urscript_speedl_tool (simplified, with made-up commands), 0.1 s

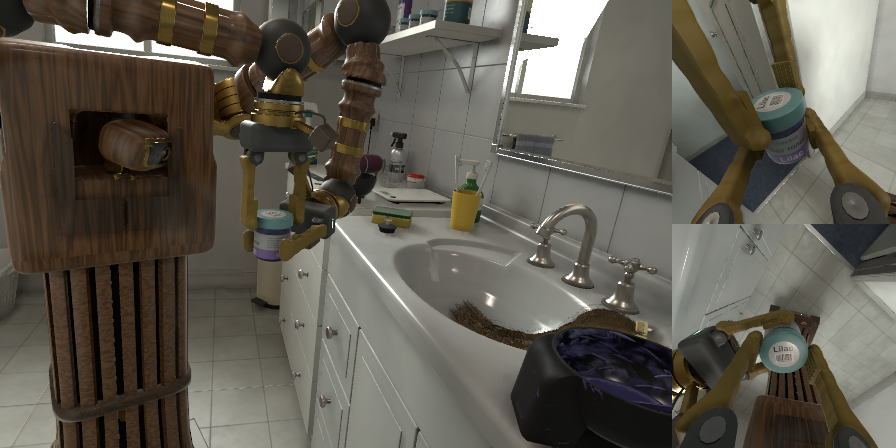R -71 156 572, 0 100 1, -83 0 -56, 53. L -73 196 568, -42 14 -90, -90 0 43, 42. Camera 285, 2 27 96, 100 -9 0

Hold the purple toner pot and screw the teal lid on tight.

right: speedl(in_tool([0.003, 0.000, -0.002, 0.04, 0.02, 2.05]), a=5)
right: rq_move(143)
left: speedl(in_tool([0.000, 0.000, 0.000, 0.00, 0.00, 0.00]), a=5)
left: rq_move(167)
